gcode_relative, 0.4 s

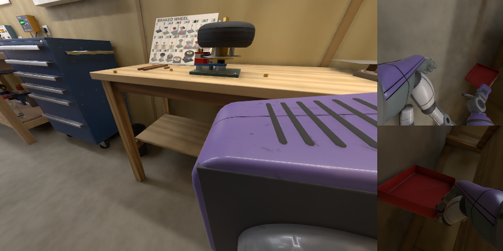R 176 -603 168, -56 -77 -32, 81 -59 1, 0, tips 14 40 124, 24 52 126, 4 52 124, -11 43 56. L 400 -128 248, -66 -75 0, -26 22 94, 96, tips 15 26 115, 22 -118 116, 4 -119 117, -12 -120 113. Base. Head -69 31. Camera 239 -84 910, 31 -80 -52, -93 -36 0

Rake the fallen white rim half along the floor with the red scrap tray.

T1 G91 G1 X13.1 Y21.2 Z-0.7 A-0.3 B-0.9 C-7.0 S0.0
